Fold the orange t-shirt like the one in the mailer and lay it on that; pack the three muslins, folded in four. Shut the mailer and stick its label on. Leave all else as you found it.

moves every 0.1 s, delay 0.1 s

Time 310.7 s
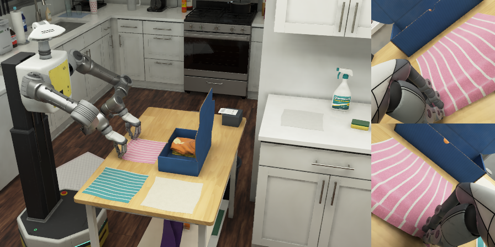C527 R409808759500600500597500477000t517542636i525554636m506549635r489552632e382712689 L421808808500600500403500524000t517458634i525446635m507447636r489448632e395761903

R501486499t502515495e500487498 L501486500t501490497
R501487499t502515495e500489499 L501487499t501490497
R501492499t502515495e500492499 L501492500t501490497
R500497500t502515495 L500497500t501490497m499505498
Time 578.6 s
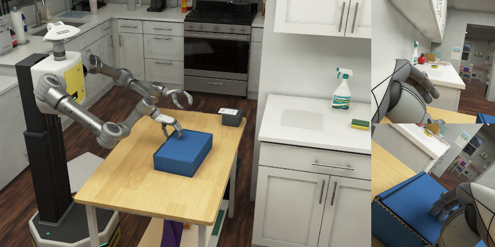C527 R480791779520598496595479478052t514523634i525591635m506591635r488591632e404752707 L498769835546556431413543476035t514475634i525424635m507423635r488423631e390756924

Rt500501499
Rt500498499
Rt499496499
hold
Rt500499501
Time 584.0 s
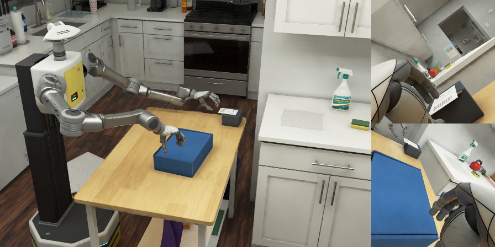C527 R481769710512599509578486560066t512510634i525592635m506592635r488592632e376708655 L546793876566571477433570523035t514475634i525424635m507423635r488423631e411766895

L519508492499499495500
L519503492
L518499492
L515497494
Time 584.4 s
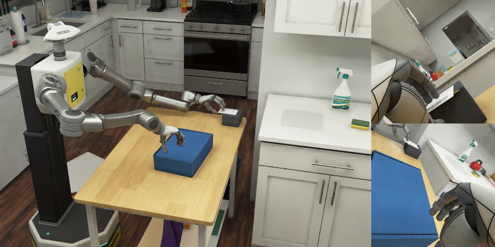C527 R481769709511599509578486560066t512510634i525592635m506592635r488592632e376708655 L555795873570568476436574522035t514475634i525424635m507423635r488423631e421763880

L510497496
L504497498
hold
L498498501
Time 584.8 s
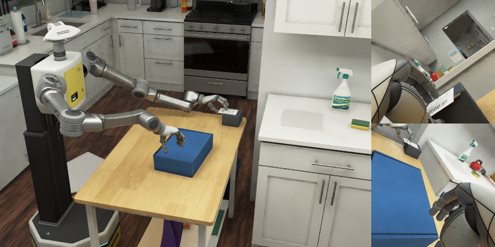C527 R481769709511599509578485560066t512510634i525592635m506592635r488592632e376708655 L558795872570568477436573522035t514475634i525424635m507423635r488423631e426759876

hold
hold
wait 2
L496497500
hold
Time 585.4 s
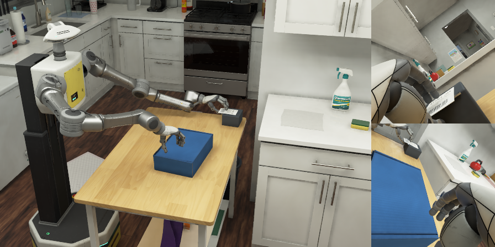C527 R481769709511599509578485560066t512510634i525592635m506592635r488592632e376708655 L558795872570568477436573522035t514475634i525424635m507423635r488423631e426759876

L496498500
hold
hold
hold
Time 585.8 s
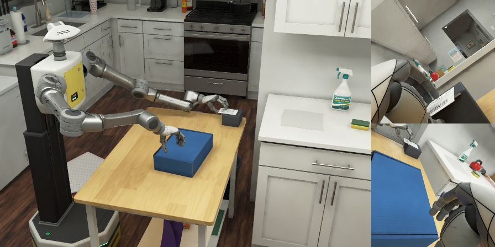C527 R481769709511599509578485560066t512510634i525592635m506592635r488592632e376708655 L558795872570568477436573522035t514475634i525424635m507423635r488423631e425759877

Lt501497500i500502500m500503500r500503500
Lt501495500i500504500m500504500r500504500
L498497500m500504500r500504500
Lt501496500i500504500m500504500r500504500
Lt501496500i500504500m500504500r500504500
L497498499i500504500m500504500r500504500
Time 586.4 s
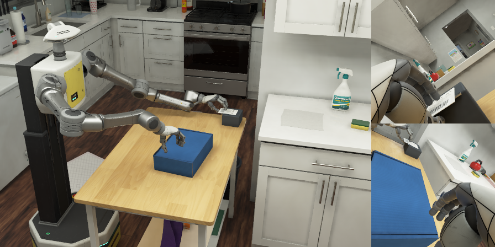C527 R481769709511599509578485560066t512510634i525592635m506592635r488592632e376708655 L558795872570568477436573522024t515469634i525429635m507429635r488429631e425759877

Lt501497500i500504500m500504500r500504500
Lt501496500i500504500m500504500r500504500
Li500504500m500504500r500504500
Lt501496500i500504500m500504500r500504500
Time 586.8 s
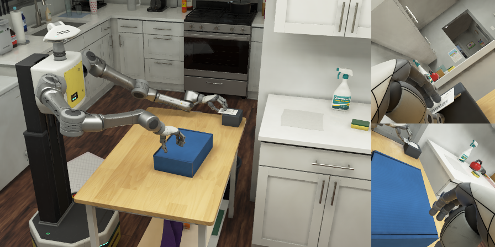C527 R481769709511599509578485560066t512510634i525592635m506592635r488592632e376708655 L558795872570568477436573522015t516465634i525434635m507434635r488434631e425759877

Lt501496500i500504500m500504500r500504500
Li500504500m500504500r500504500
Lt501496500i500505500m499500500r500505500
Lt500500499i500501500m499500500r500504500
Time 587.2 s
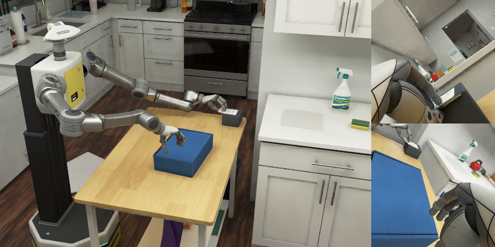C527 R481769709512599509578485560066t512510634i525592635m506592635r488592632e376708655 L558794872570568477436573522007t517461634i525438636m507437635r488439631e425759877

Lt500496498i499502498m500502499
Lt500493498i499504498
Lt500494498
L497498500t500494499
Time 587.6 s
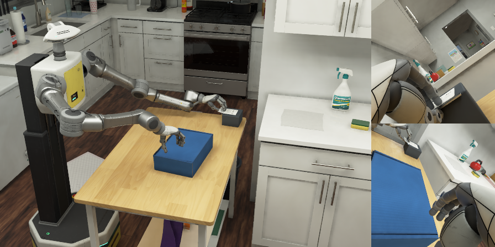C527 R481769709512599509578485560066t512510634i525592635m506592635r488592632e376708655 L558794872570568477436573522005t517459634i524439635m507438635r488441631e425759877

L498497500t500495499
L498496500t500495499r500502499
L498496500t500494498m500502499
L498496500t500493498
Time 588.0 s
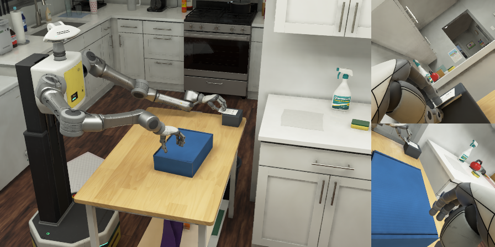C527 R481769709511599509578485560066t512510634i525592635m506592635r488592632e376708655 L558794872570568477436573522004t517460634i524439635m507439635r488442631e425760877

Lt500492498r500501500
Lt500492498
Lt500492497
Lt500494498i500501500
